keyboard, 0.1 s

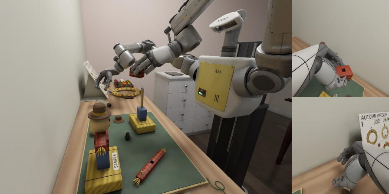R -262 218 818, -27 86 -44, -85 0 52, 50, tips 13 18 134, 26 84 136, 7 83 136, -11 43 71. L -29 74 562, -68 65 34, 44 -1 90, 30, tips 15 -26 134, 25 -72 135, 7 -72 135, -11 -46 60. Base. Camera 1156, 1 31 95, 100 -3 0

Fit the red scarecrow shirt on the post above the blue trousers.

L> d1 f1 w2 e4 x14 thumb 0 -1 0
